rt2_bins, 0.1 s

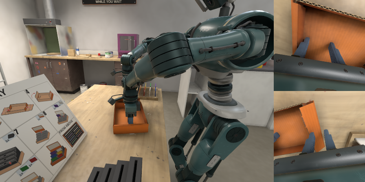R 459 -59 82, -1 -1 -100, 17 -99 1, 26. L 426 143 15, 0 0 -100, 17 -99 0, 54. Base. Camera 373 702 399, 4 -93 -36, -100 -5 2

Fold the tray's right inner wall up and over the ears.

0 127 132 127 127 128 128 170 128 128 128 128 128 128 130 128 128 128
